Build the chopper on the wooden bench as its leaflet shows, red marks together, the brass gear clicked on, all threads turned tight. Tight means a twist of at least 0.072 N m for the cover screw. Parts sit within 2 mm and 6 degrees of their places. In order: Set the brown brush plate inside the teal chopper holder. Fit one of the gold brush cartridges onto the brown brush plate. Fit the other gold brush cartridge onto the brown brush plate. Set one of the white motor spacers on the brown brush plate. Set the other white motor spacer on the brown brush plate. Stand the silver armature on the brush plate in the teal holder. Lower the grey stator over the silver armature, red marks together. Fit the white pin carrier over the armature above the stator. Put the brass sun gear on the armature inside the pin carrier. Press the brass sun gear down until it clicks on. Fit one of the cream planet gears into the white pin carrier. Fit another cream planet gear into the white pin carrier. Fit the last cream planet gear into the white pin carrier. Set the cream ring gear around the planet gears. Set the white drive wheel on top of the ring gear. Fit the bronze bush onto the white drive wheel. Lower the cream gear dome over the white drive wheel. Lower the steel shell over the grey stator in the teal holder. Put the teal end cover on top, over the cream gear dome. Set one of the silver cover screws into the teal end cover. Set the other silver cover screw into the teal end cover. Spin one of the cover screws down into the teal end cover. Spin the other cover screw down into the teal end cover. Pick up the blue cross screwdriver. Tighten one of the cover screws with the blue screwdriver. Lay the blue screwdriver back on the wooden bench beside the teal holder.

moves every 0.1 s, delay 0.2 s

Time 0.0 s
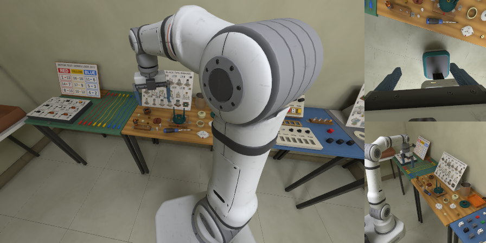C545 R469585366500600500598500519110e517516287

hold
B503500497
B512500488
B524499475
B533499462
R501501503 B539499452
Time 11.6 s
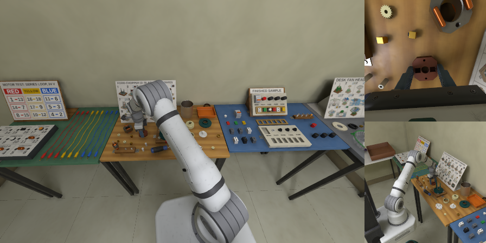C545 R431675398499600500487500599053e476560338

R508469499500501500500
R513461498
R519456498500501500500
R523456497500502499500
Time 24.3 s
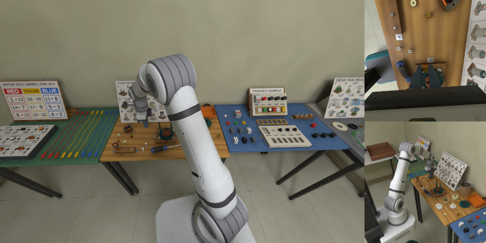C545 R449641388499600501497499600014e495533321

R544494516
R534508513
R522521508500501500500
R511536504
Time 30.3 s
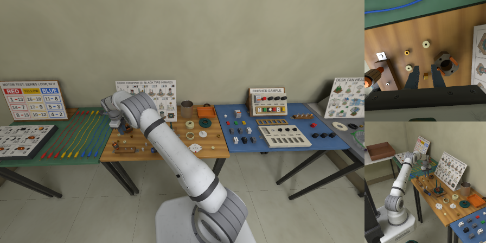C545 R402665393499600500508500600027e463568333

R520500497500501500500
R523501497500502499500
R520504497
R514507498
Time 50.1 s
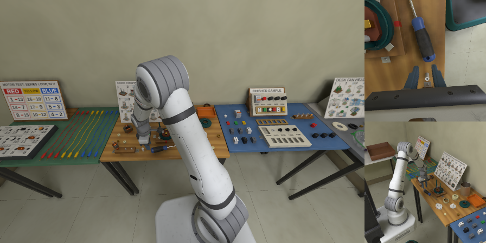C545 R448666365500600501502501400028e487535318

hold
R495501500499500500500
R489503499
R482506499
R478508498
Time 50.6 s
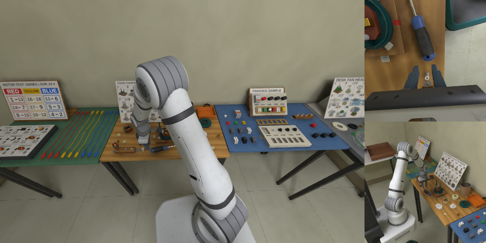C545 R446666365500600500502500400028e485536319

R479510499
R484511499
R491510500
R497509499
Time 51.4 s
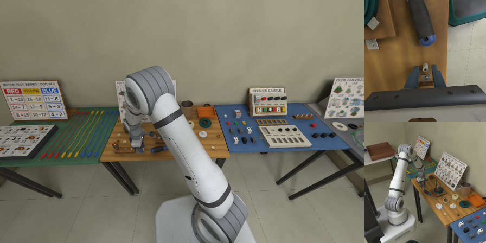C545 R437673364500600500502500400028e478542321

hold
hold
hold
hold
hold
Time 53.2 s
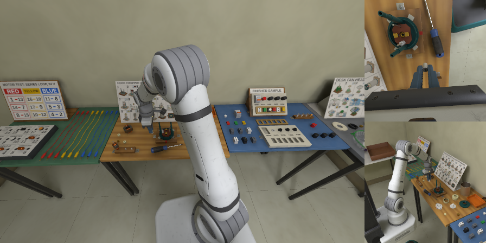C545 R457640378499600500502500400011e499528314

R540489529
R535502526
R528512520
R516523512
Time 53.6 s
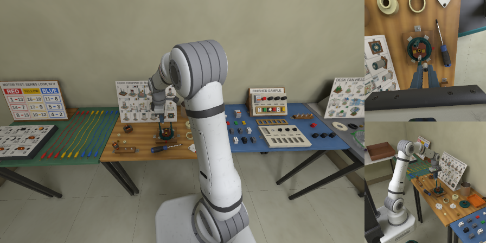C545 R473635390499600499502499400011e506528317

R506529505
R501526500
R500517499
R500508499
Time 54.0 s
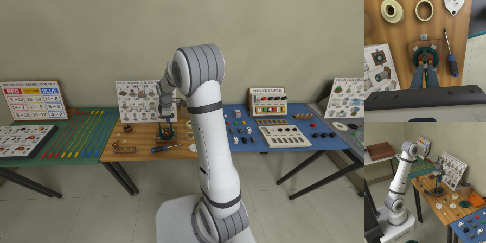C545 R477645393500600500502500400011e506531323

hold
hold
hold
R500500500
R500501501
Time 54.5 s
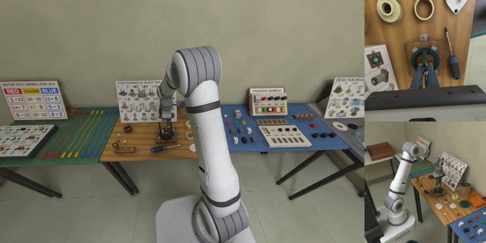C545 R477647393500600500502500400011e505532324

R500502501
hold
R500502499
R500502499
R500503500
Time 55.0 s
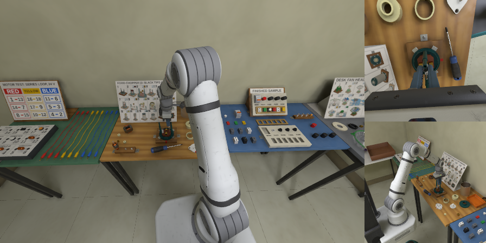C545 R477648393500600500502500400011e505532324

R500503500
R500503500
R500504500
R500506500
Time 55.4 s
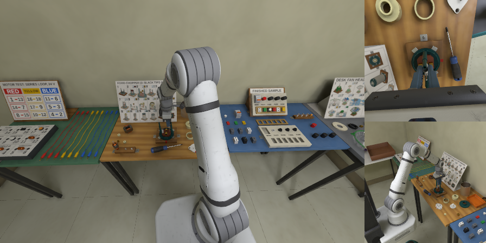C545 R477649393500600500502500400011e505533325

R501506500
R500505500501500500500
R500505500
R500506500
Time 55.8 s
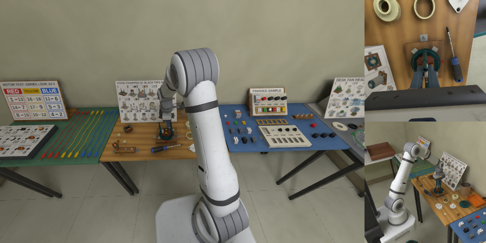C545 R477651393500600500502500400011e504533326

R500506500
R500506500
R500506500
R500506500
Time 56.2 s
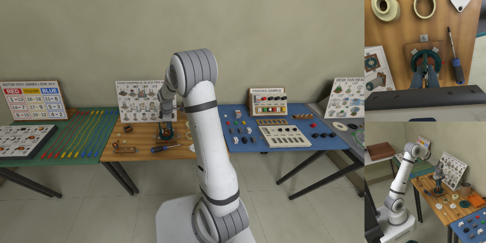C545 R477654393500600501502501400011e504534327

R500505500
R500505500
R500505500
R500506500
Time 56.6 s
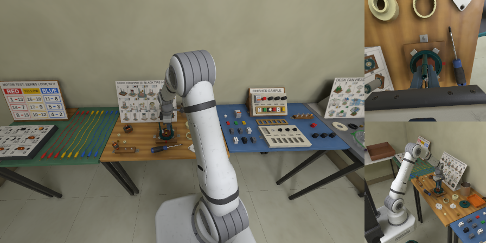C545 R477656393500600500502500400011e503535328

R500506500
R500506500
R500506500
R500506500
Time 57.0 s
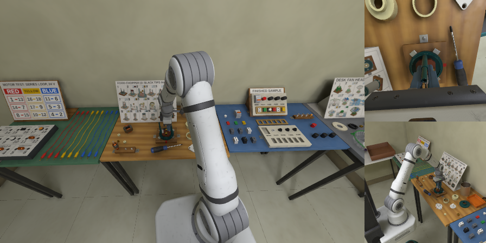C545 R477659393500600500502500400011e503536330

R500505500
R500505500
R500504500
R500503500
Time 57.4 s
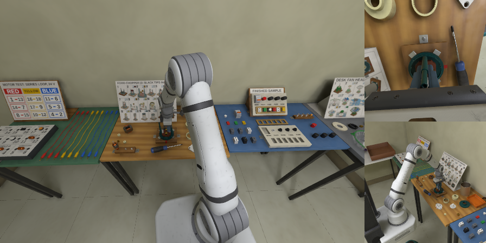C545 R477661393500600500502500400011e502537331

hold
hold
R500500500500500500510
R500500500500500500506
hold
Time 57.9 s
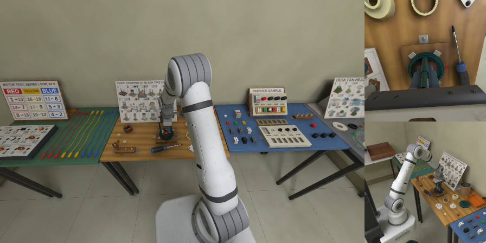C545 R477662393500600500502500400011e502538331

hold
R500498500
R500490499
R500480499
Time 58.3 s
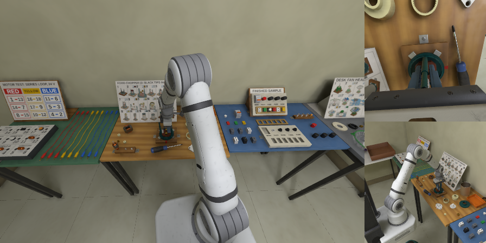C545 R477662393500600500502500400017e502538331

R500465500
R500455500
R497455499
R492463496499501500500
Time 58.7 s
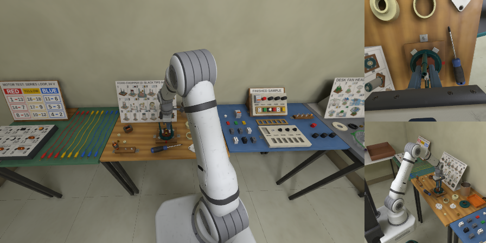C545 R477649393500600501502501400017e505532325

R477476491
R462489486
R452498481
R448503480500500500528
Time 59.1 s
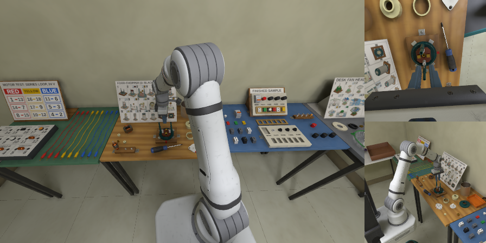C545 R468638389500600500501500400017e503529319

R448505480
R447506480
R447506480
R447506479
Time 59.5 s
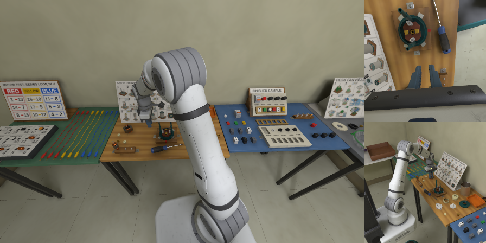C545 R446640381500600500501500400026e493532317

R448506479
R448506480
R448506480
R449506480
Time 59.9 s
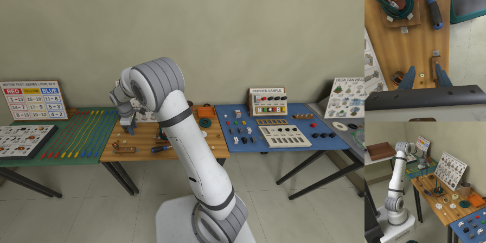C545 R424642373500600500501500400045e481537316

R454506482
R462506485
R474507490
R485507494
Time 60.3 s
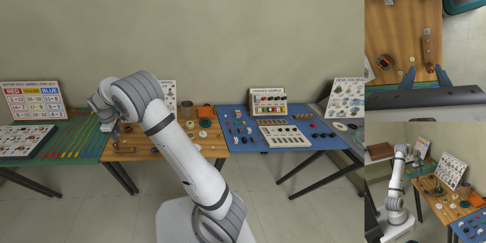C545 R404645366500600500501500400045e470544315

R494505497
R498502499
R500500500
hold
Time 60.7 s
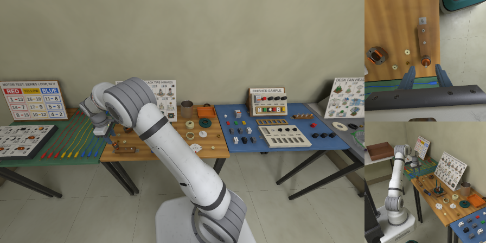C545 R400647364500600500501500400045e467546315

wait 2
R500505499
R500511498500499500500
R500519498
R500524499
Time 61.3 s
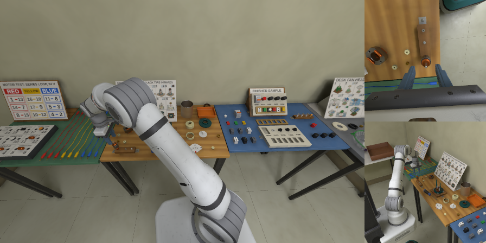C545 R400649364500600500502500400045e466547315

R500525500
R500522500
R500516500
R500510500
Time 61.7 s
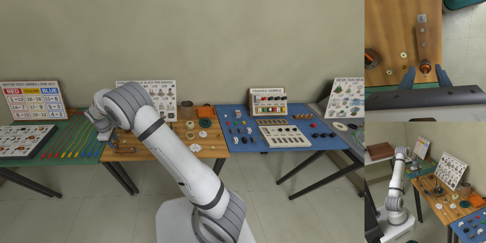C545 R400659363500600500502500400045e464551317

R500505500
hold
hold
R500499500500500500460
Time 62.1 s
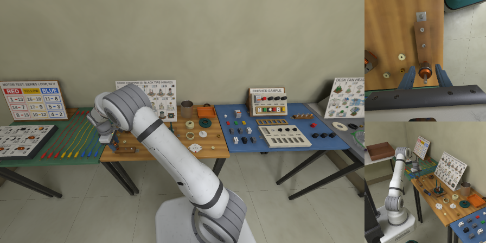C545 R400662364500600500502500400045e463552317

R500499500500500500460
R500500500500500500460
R500500500500500500464
hold
hold
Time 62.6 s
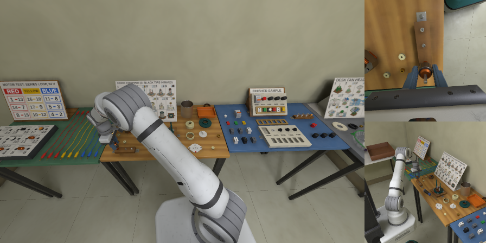C545 R400662364500600500502500400029e463552317

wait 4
R501491500
R503480501
R512469505
R525465510
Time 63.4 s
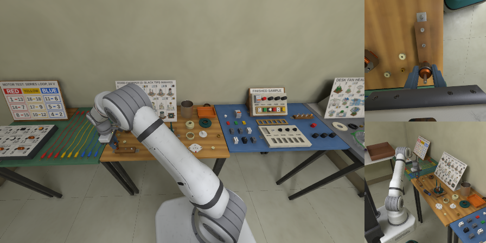C545 R400659364499600500502500400028e464550317

R537467515
R544472518
R547476520
R548477520
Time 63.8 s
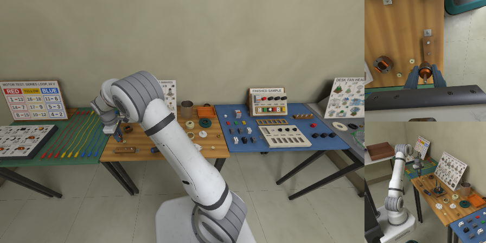C545 R414645369499600500502500400028e475541316

R548477520
R548477520
R548477520
R548477519
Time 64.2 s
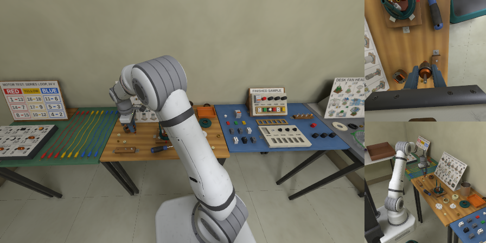C545 R434636378499600500502500400028e488533315

R548478520
R549481520
R549486520
R547492519
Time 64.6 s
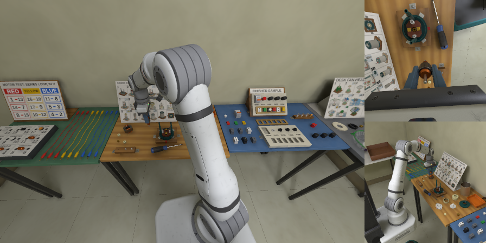C545 R455627386499600500502500400028e500528314

R537504516
R526518511
R513534506
R504545502
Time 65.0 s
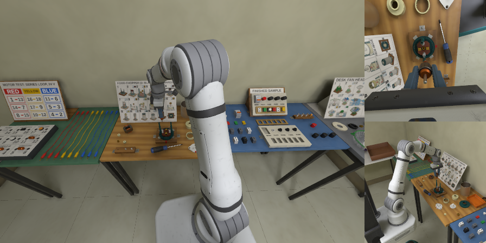C545 R471629392499600500502500400028e506527317

R500546500
R499540500
R500529499
R500519499
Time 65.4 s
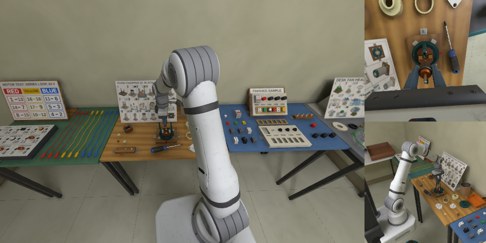C545 R472647393500600500502500400028e503533324

R500508499
hold
R500499500
hold
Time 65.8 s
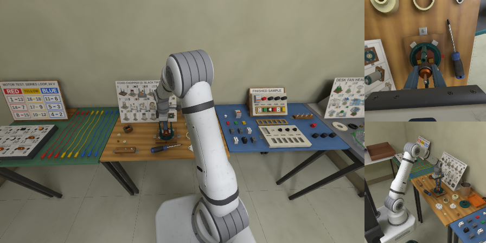C545 R472652393500600500502500400028e502535327

hold
R501500500
R501501499
R501502499
R500502500
R500502500
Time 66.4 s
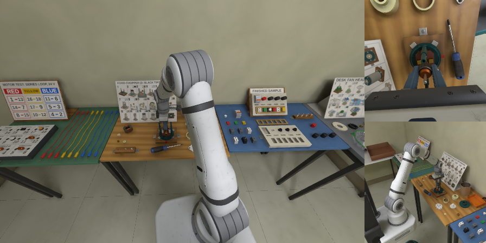C545 R472653392500600500502500400028e502535327

R500502500
R500502500
R500502500
R500503500
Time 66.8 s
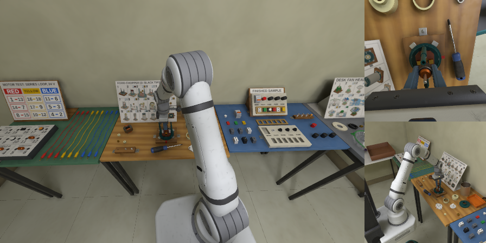C545 R472654393500600500502500400028e501535327

R500505500
R500506500
R500505500
R500504499
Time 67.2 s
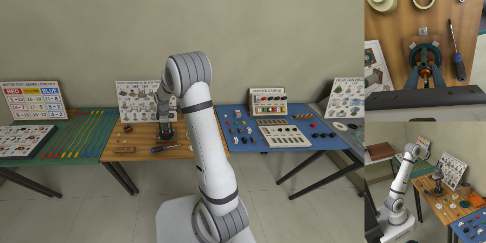C545 R472656393500600500502500400028e501536328

R500504499
hold
hold
R500500500500500500510
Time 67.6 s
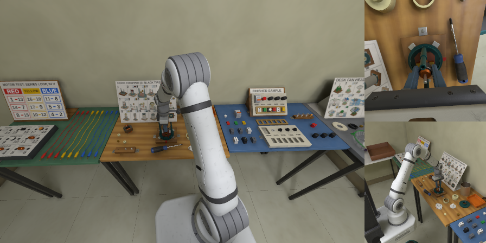C545 R472658393500600500502500400028e500537329

R500500500500500500506
hold
hold
hold
R500494500
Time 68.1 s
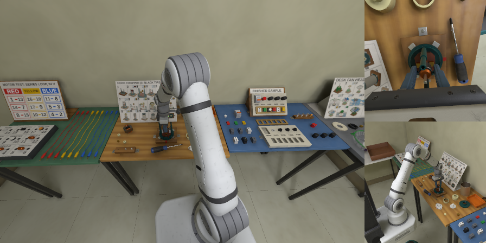C545 R472658393500600500502500400034e500537329

R500485500
R500473500
R500463500
R496461500500499500500
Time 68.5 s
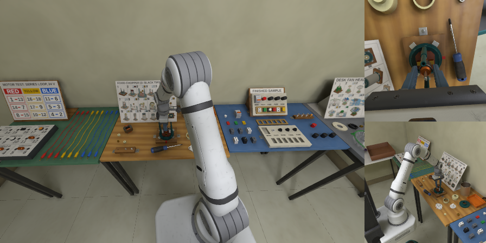C545 R472652393500600500502500400034e502534326

R491467501500498500500
R478479504500495500500
R464491507500491500529
R454500508499489500500
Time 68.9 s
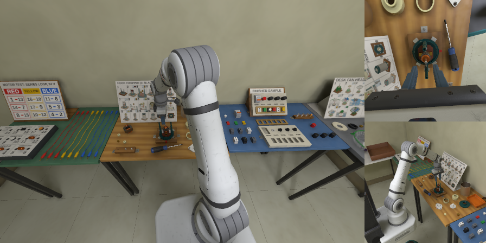C545 R468639394499600501505501400034e502531322

R452506508500489500500
R453511508500489500500
R454516508500489500500
R454519509500489500500
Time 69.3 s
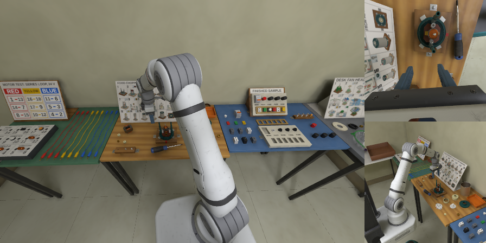C545 R448640397500600500522500402063e492539327

R455521508500489501500
R455521508500489501500
R456522508500489501500
R456522508501489500500
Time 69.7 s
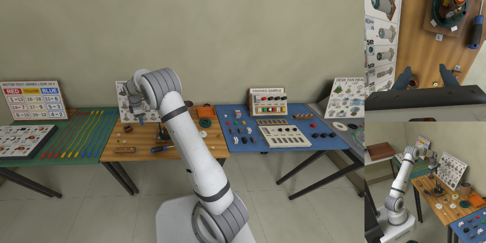C545 R429649401500600499537499407063e480551333

R456521508501490500500
R460520507500491501500
R466519506500492501500
R477515505500494501500
